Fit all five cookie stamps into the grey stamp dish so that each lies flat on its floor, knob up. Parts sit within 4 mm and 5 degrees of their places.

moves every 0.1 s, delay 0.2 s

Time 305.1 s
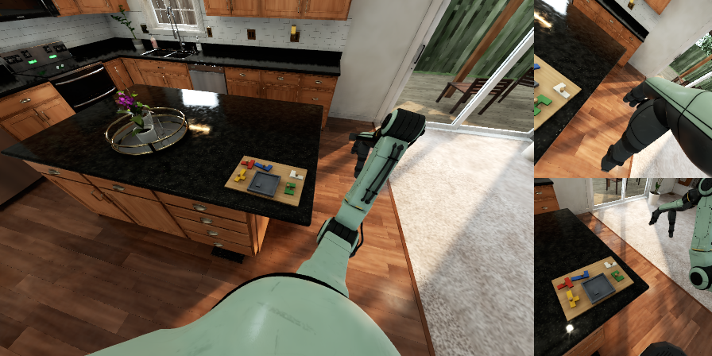C548 R587616376500600500527500596115t519487648i527625649m505626650r484626645e553627305

hold
B505500500
B516500500
B530500500
B539500500
B539500500
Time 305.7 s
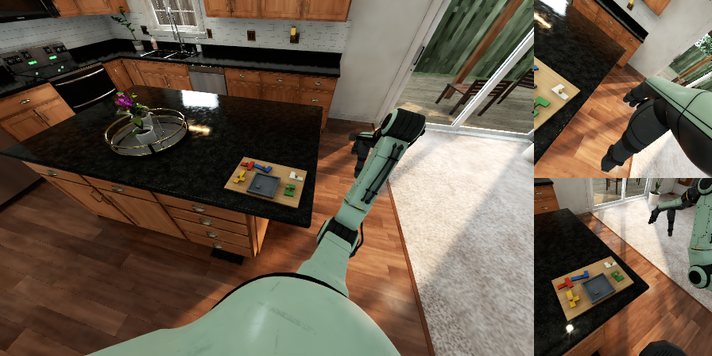C548 R587615377500600501527499596115t519487648i527625649m505626650r484626645e553628305

B531500500
B517500500
hold
hold
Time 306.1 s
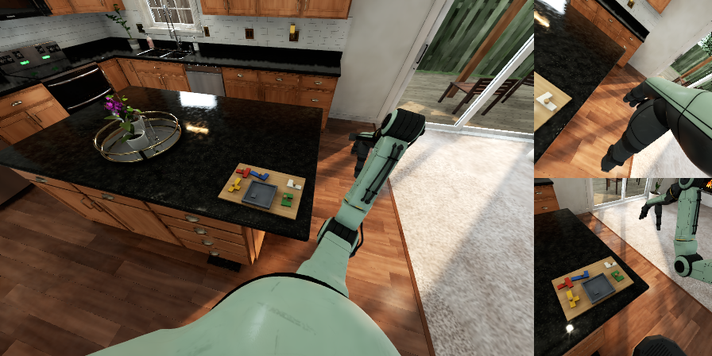C548 R587617376500600499527501596115t519487648i527625649m505626650r484626645e552627302

hold
hold
R501502503
hold
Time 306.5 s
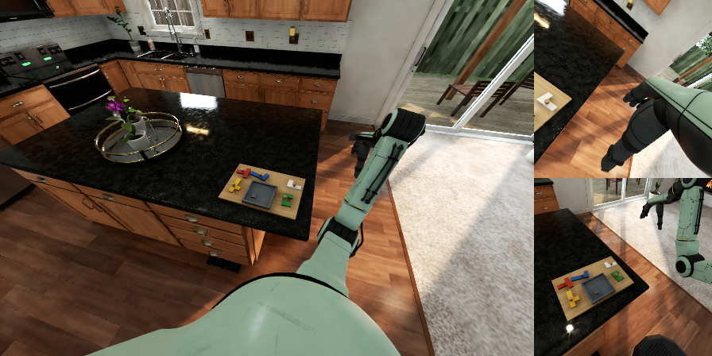C548 R587616376500600500527500596115t519487648i527625649m505626650r484626645e553627306

Ri501500500m501500500r500488501
Ri502500500m502500500r500451492
Ri503500500m502500500r502430465
Rm502500500r503440438
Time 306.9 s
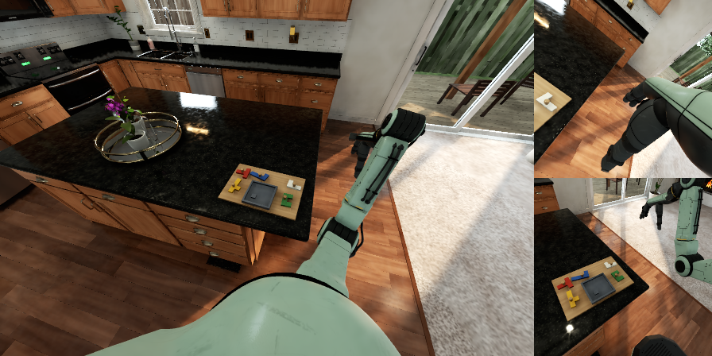C548 R587616376500600500527500596115t519487648i528625649m506626650r484618646e553627305

Rr504472445
hold
Rr500500491
Ri500499500
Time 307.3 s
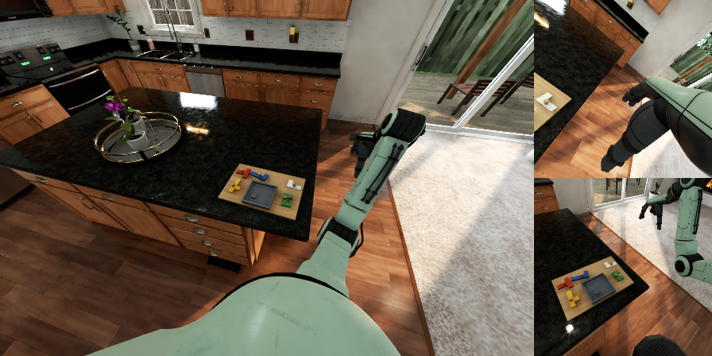C548 R587616376500600500527500596115t519487647i530625649m508626650r487548585e553627305

R493503500t500504501i500494501m500496500
R482508500t500507501i500491501m500493500
R469514499t500510501i500489500m500490500
R458519499t500510500i500489500m500489500
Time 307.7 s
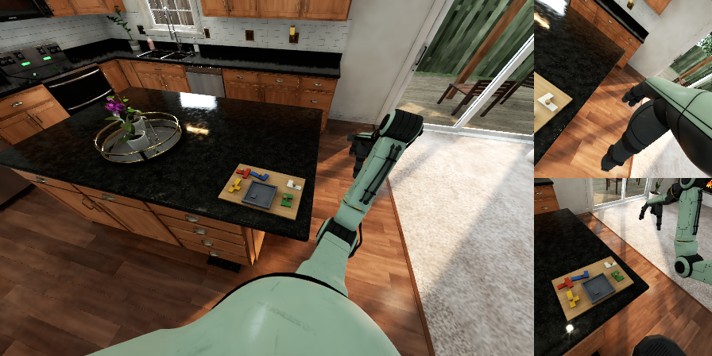C548 R585617376500600500527500596114t520489648i530621650m508624650r487548580e552628305

R452522499501499500500t500510500i500490500m500489500
R451521499500498500500t500510500i501490500m500489500
R452520499499498500500t500511500i500489500m500489500
R452520500499496500500t500511500i500489500m500489500
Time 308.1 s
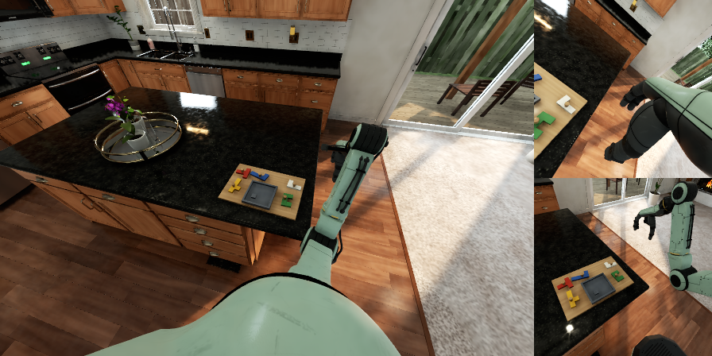C548 R567625376500600501527499596087t520502649i530607650m508610650r487548580e541637302

R451520501499495501500t500511500i500489500m500489500
R452520502500496501500t500510500i500489500m500489500
R453521503500496500500t500510500i500489500m500489500
R453521505500495500500t500509500i500489500m500489500
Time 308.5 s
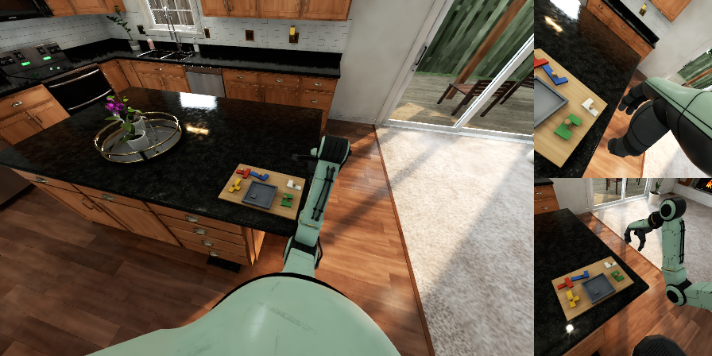C548 R545634376500600500521500598060t520515649i531593650m508596650r487548580e527646299

R452521507500495501500t500509500i500495500m500489500
R453521508500496501500t500510500i500494500m500495500
R453521509500496501500t500509500m500495500
R453521511500495500500t500503499i500495499m500497499r500500499
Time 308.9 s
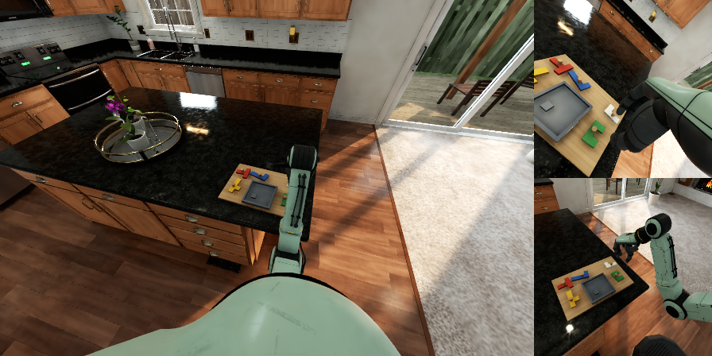C548 R524644378500600500515500599036t520527649i531582650m508582650r487548580e515651294

R454521513500495500500t501515496i499491498m500489497r500500497
R454520514501496501500t500501500i500501500m500499500r500500499
R454520515501496501500t500507499i500498500m500498500r500500499
R454521516501496500500t499494502i501505501m500504502r500500502
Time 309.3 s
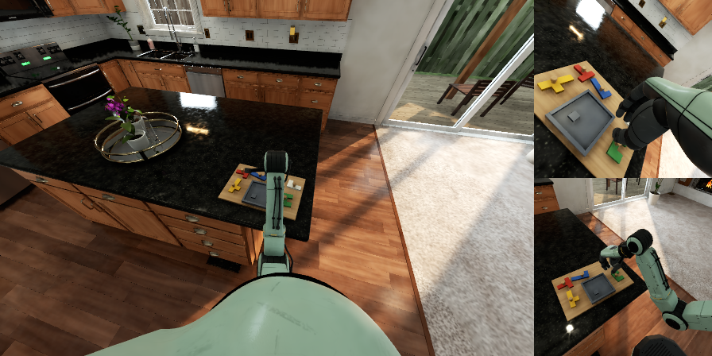C548 R503653383500600499508500600016t520538647i530574649m508574648r487548578e506654291

R454521518501495500500
R454520520501495501500
R454520520500496501500
R455520521501496501500
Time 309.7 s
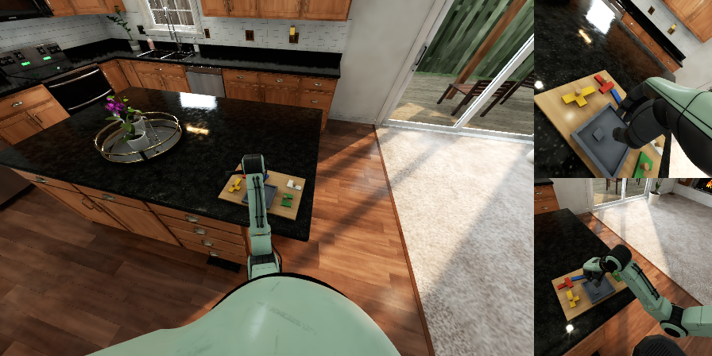C548 R483662391501600500501500600023t519535649i531578650m508577650r487548580e498654290

R458519520501496500500
R461517519501496500500
R468514516501496501500
R477510512501496501500
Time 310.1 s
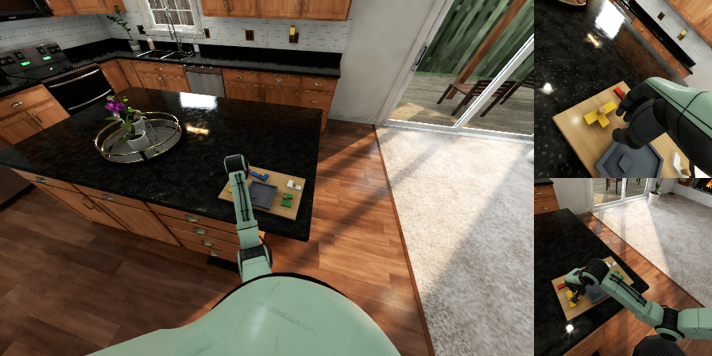C548 R463671399501600499495501600025t519534649i531579650m508578650r487548580e490651294

R487506507
R496501503
R500500501501500501500
hold
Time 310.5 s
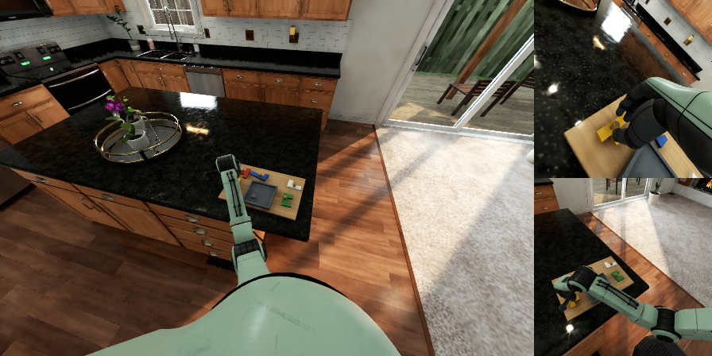C548 R454675403501600499490501600025t519534649i531579650m508578650r487548580e486648297

hold
R501505500
R501513501t500501500m500499500
R501516501t500502500i500499500
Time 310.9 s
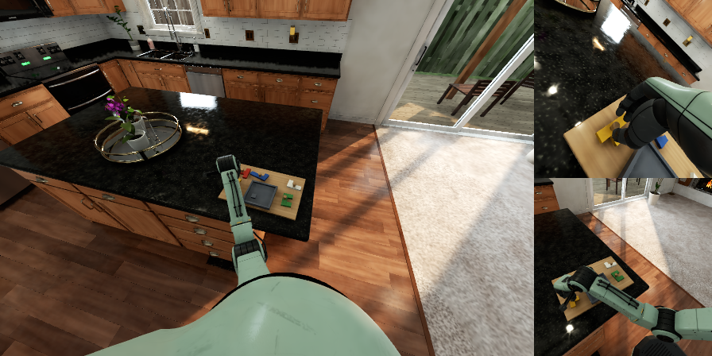C548 R454675404500600500490500600025t519534649i531579650m508578650r487548580e486648297

R501514500t501506499i499497500m500497499r500500498
R501508500t500501500i500498500m500499500r500500499
R500503500
Rr500500501
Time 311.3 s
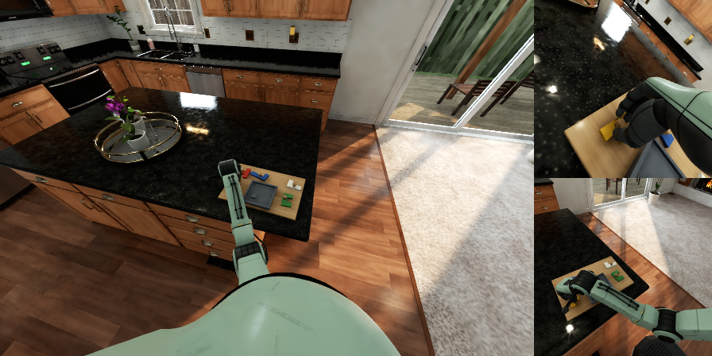C548 R455682404500600500490500600020t520537648i531577650m508576650r487548579e487649296

Rt500501500i500498500m500498500
Rt500505500i500495500m500495500
Ri500495500m500495500
Rt500505500i500495500m500495500
Rt500504500i500495500m500494500
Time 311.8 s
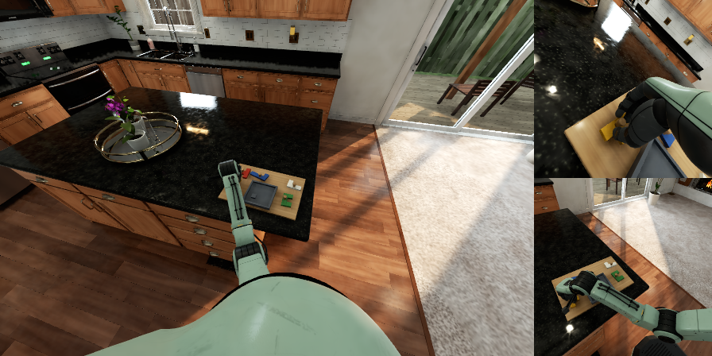C548 R455682404500600500490500600017t520538649i531574650m508574650r487548580e487649296

Rt500499500i500494500m500499500
Rt500502499i499499499m500498499
Rt500507498i499499499m500497498r500500498
Rt501510497i499499499r500500496
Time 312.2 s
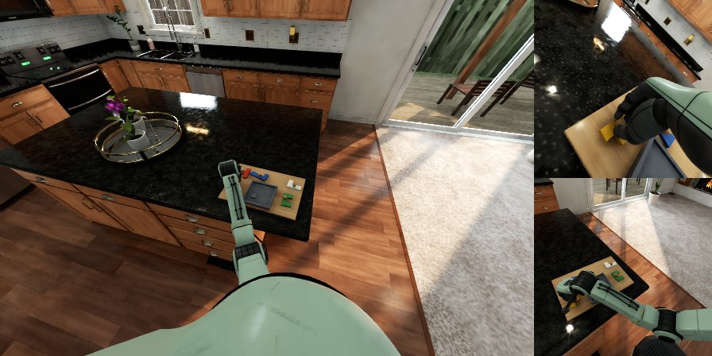C548 R455682404500600500490500600010t520540649i531569651m508570651r487548580e487649296

Rt501507498
R500498500r500500496
R500492500i499496499r500500497
R500485500r500500497
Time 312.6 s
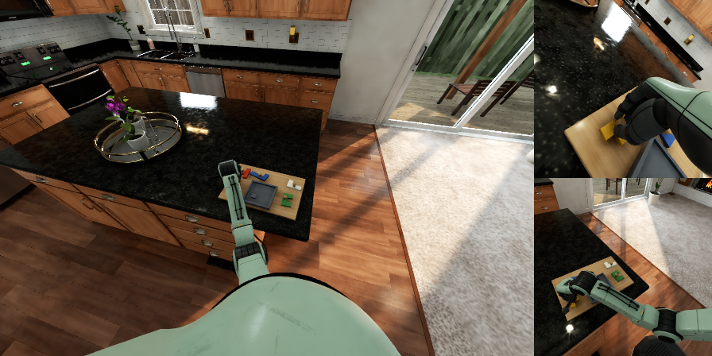C548 R455682404500600500490500600009t520542648i531570650m508570650r487548576e487649296

R500475500r500501497
R500471500
R500481500t500507498r500501497
hold
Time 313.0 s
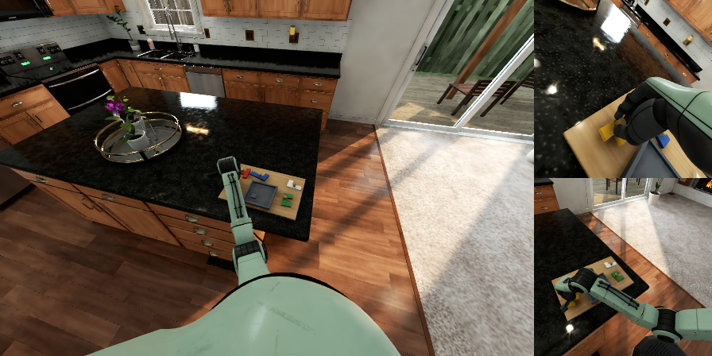C548 R455676404500600500490500600009t520542648i530569650m508570650r487549572e486648297

Rt500506499i500497499r500501498
hold
R501499500500501500500
R505499500500505500500
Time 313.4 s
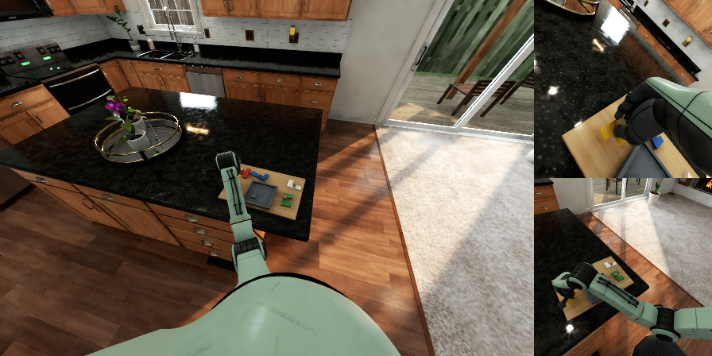C548 R455671404500600500490500600009t520542648i531569650m508570650r487550570e486647299

R508498501500509500500
R512498501501514500500
R515498501501518500500
R516500500500519499500
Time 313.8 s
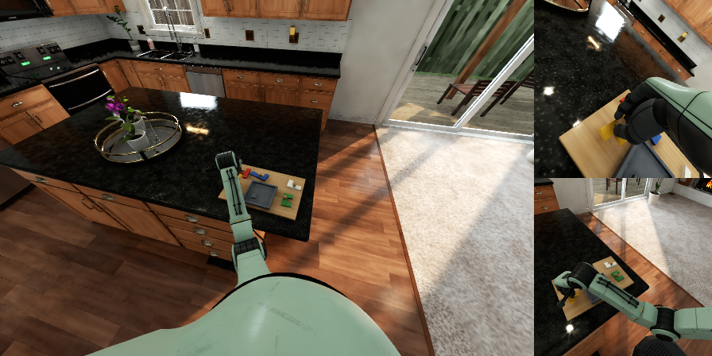C548 R456671404500600500498500600009t520542649i531569650m508570650r487550569e486647299

R516500501500519499500t500507498m500496498r500501499
R515500501500519500500t500508498i499496499
R515499501500519500500m500495498
R516500501500519499500t500509497
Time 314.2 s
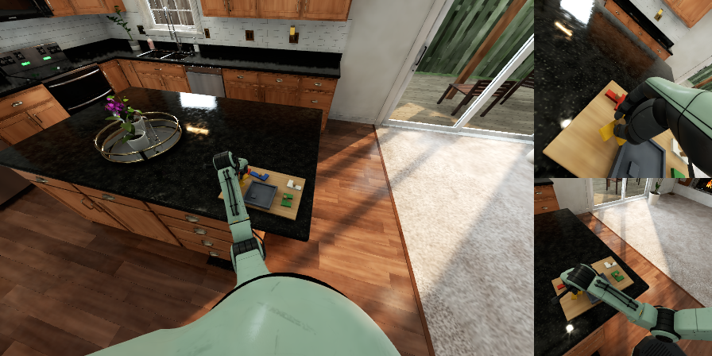C548 R463670405500600501526499597008t520542649i531569650m508570650r487551569e485647299

R516500500500519499500
R516500500500519499500i499496498r499500499
R516500501500519499500
R516499502500519499500
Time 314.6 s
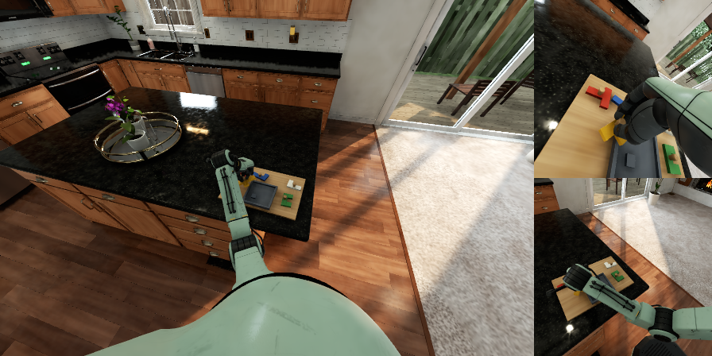C548 R470670405500600501553499585008t520542649i531569650m508570650r487551568e484645300

R516500501500519499500
R516500501500518499500
R516500501500518499500
R515502501500519500500
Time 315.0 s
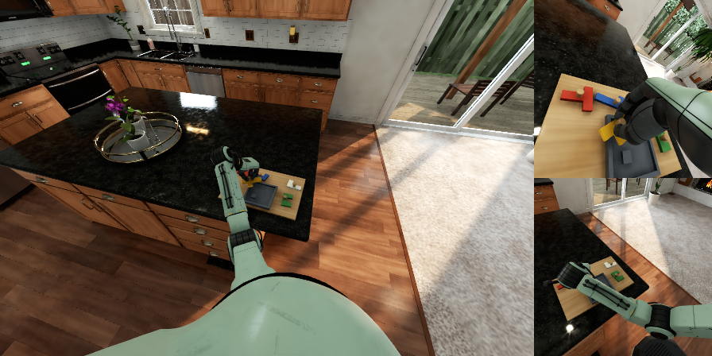C548 R478670405501600501575498566008t520542648i531569650m508570650r486551567e483642304

R515504501500519500500
R514505501499517499500
R513504500499515499500
R510503500500512500500
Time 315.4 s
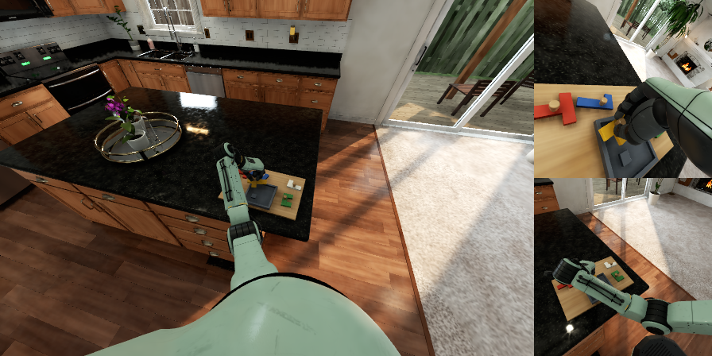C548 R484671406501600501591498542008t520542648i531569650m508570650r486551567e482637309

R507504500500508500500
R503507500
R501509500
R500506500500500500500
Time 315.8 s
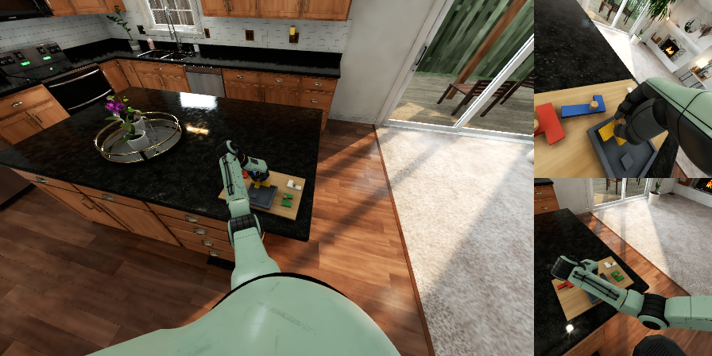C548 R489673406502600500597498524008t520542648i531569650m508570650r486551567e483633313

R500502500
hold
hold
R499500500499501499500
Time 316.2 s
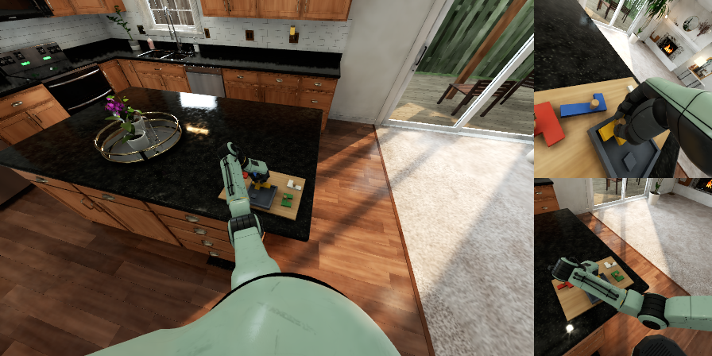C548 R489676406502600500597498523008t520542648i531569650m508570650r486551567e483634313

R499500500498501499500
R499501500498501500500
R500502500
R501503500500500500500
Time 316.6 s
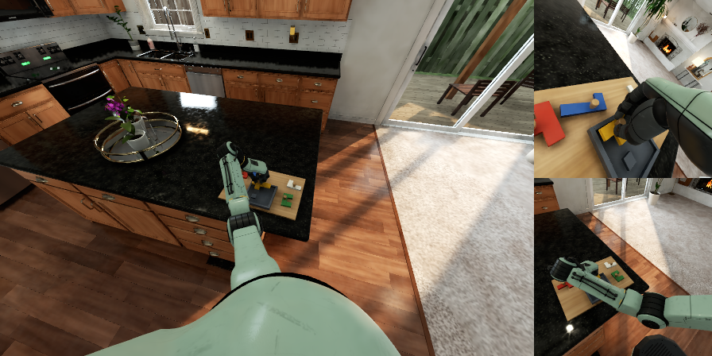C548 R489676406503600498597497523008t520542648i531569650m508570650r486551567e482632314

R501504500
R500505500
R499505501
R499505502
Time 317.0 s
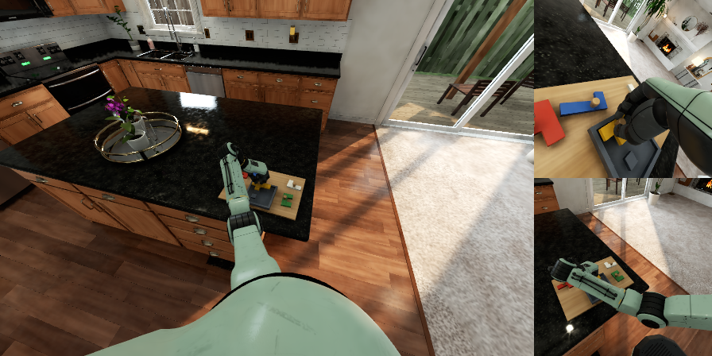C548 R489678406503600498597498522008t520542648i531569650m508570650r486551567e482632314

R500504502
R500503501
hold
hold
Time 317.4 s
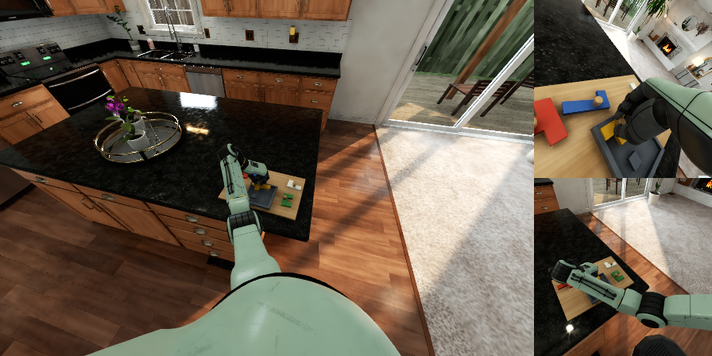C548 R489680407503600498597498522008t520542648i531569650m508570650r486551567e482632315

Rt500506498i500498499m500496498
Rt500502500i500499500m500499500
Rt500499500i500501500m500501500
hold
R500500500t500499500i500501500m500501500
Rt500499500i500501500m500501500
Rt500497500i500503500m500503500
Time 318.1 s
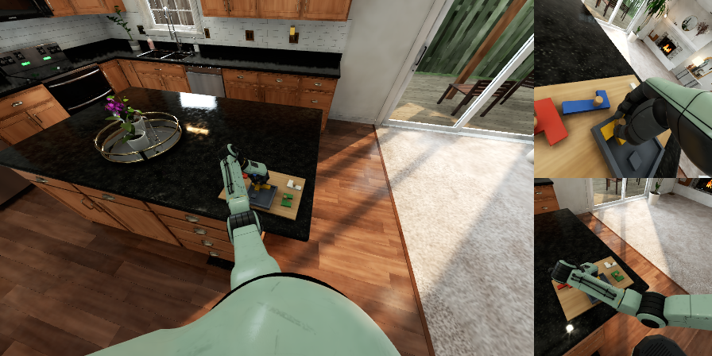C548 R489680407503600498597498522011t520540649i531571650m508571650r486551567e482632315

Rt500496500i500504500m500504500
Rt500498500i500503500
Rr500498505
Rr501499506
Rm500500499r501499506
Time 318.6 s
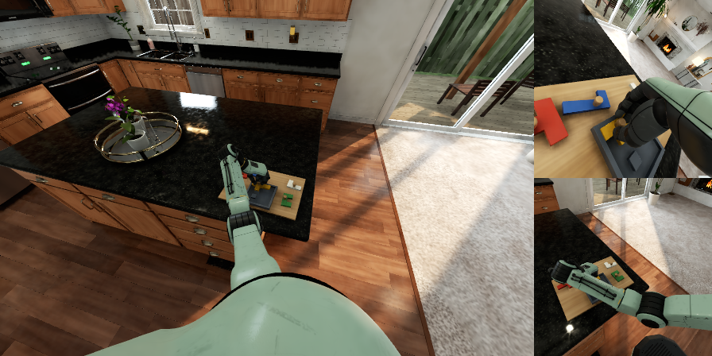C548 R489680407503600498597498522018t519537649i531574650m508575650r486551567e482632315

Rr500499507
Rr500499506
Rr500499505
R500498500
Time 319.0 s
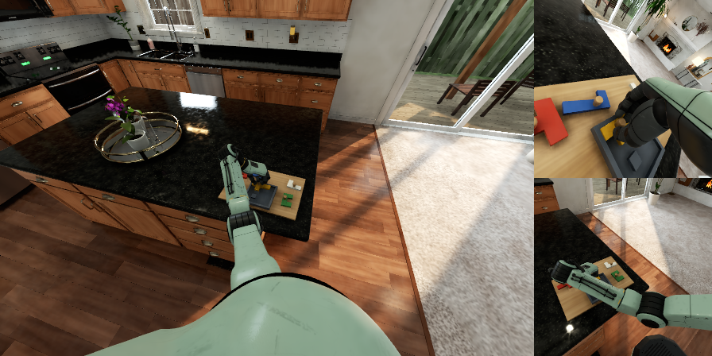C548 R489680407503600498597498522018t519537649i531575650m508575650r487549575e482632315

R500488500
R501478500t500498500i500502500m500502500
R508478499500502500500t500497500i500504500m500503500
R517484499500505500500
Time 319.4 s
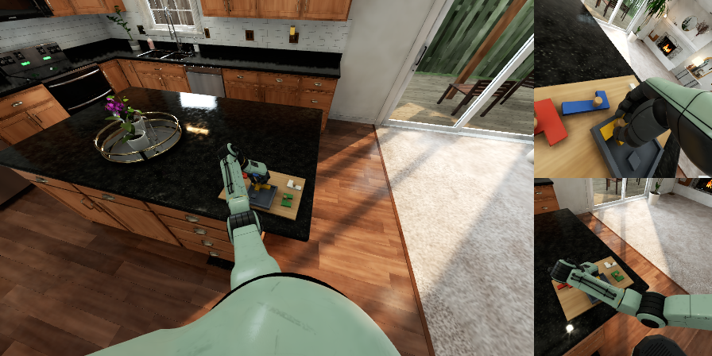C548 R489678407503600498597498522018t519537649i531575650m508575650r487548580e482631315

R528492499500508500500
R537497499500511501500
R542500499500512501500
R545500499501513500500
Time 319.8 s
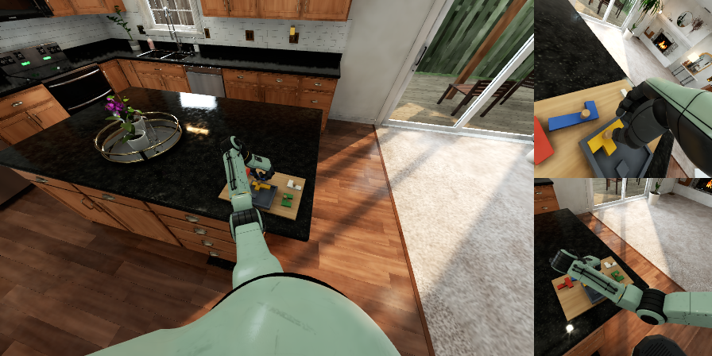C548 R496671407503600498599498515024t519535649i531578650m508578650r487548580e485630317

R546500498501513500500
R545500498501513500500
R545505498501513500500
R544510498500513500500
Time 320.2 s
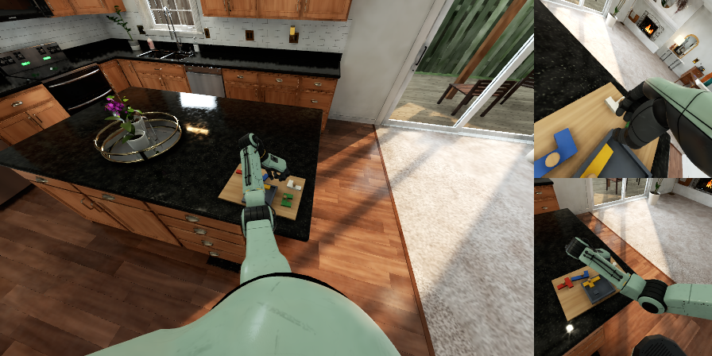C548 R515671406501600499600499496025t519534649i531578650m508578650r487548580e494629319

R538510498500511500500
R528507499501508500500
R514503500501504500500
R503501500
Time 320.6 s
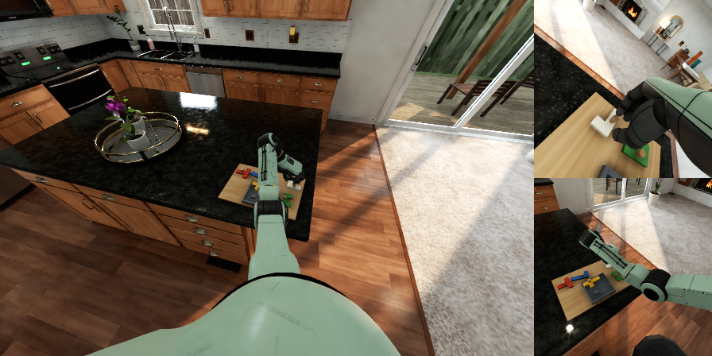C548 R534674405500600499597500477025t519534649i531578650m508578650r487548580e503625323

hold
hold
R500508500
R500516500t500502500i500498500m500499500
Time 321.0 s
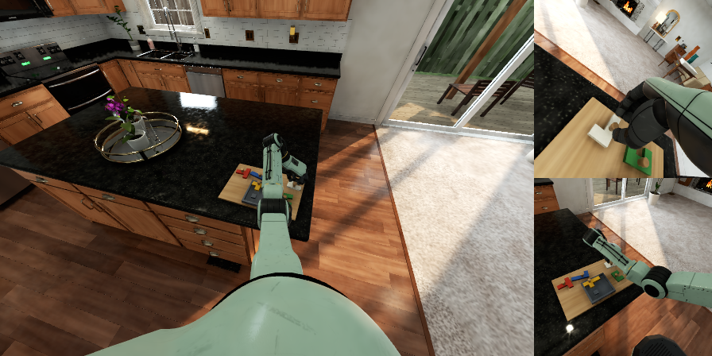C548 R537675405500600500597500474025t519534649i531578650m508578650r487548580e505625323

R500517499t500503500i499499500
R500512500t501507498i499497499m500497499r500500498
R500507500500501500500t500501500i499500500m499500500r500500501
Rt500498500i500499500m500499500r500500501
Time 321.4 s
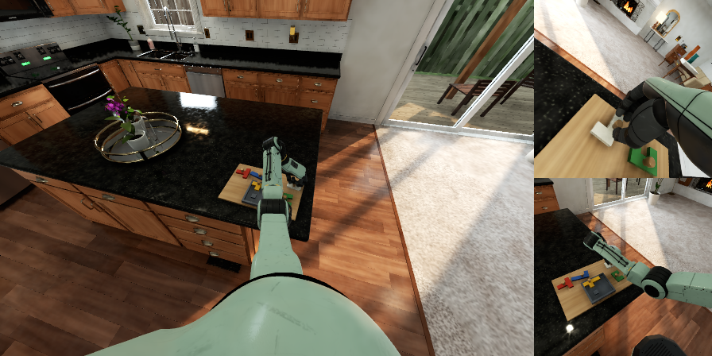C548 R537680405500600500597500474022t519536649i531577650m508578650r487548580e505625323

Rm500500501r500500501
Rt500500501
Rt500504500i500497500m500496500
Ri500496500m500495500
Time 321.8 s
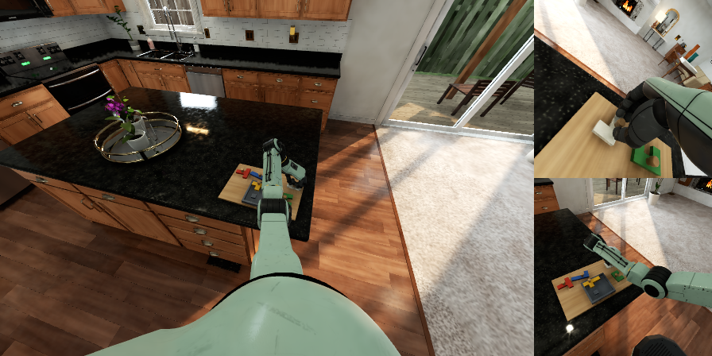C548 R537682405500600500596500473021t519536648i530576650m508576650r487548580e505625323

Rt500505500i500496500m500495500
Rt500504500i500496500m500495500
Rt500504500i500496500m500495500
Rt500499500i500495500m500499500
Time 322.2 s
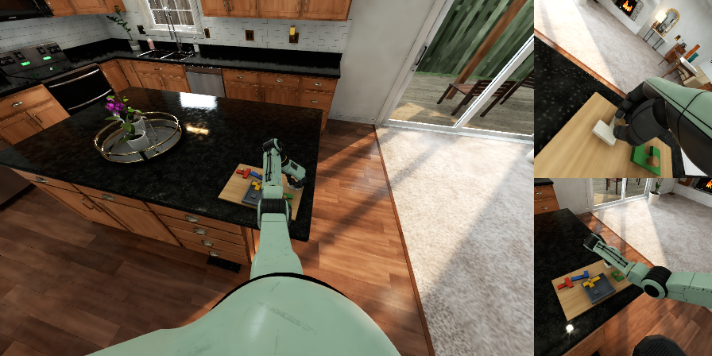C548 R537682405500600500596500473013t520540649i530573650m508572650r487548580e505625323

Rt500504499i500499500m500498499
Rt500508498i500499499m500497498r500500497
Rt501510497r500500496
R500499500t501507498
